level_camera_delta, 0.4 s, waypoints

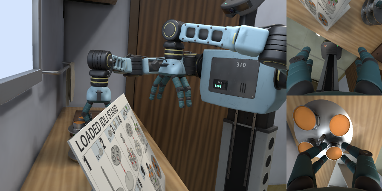R -142 248 809, 1 100 0, 99 -1 17, 34, tips 19 -25 131, 19 25 131, -19 25 132, -19 -25 131. L 98 141 779, 0 100 0, -67 0 74, 112, tips 19 66 131, 19 -66 131, -19 -66 131, -19 66 131. Base. Camera 386, 1 17 99, 100 -7 0

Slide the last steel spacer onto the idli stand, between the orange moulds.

R527462528501491500506t500497500i500503500m500503499r500497500 L500500500 B500500500
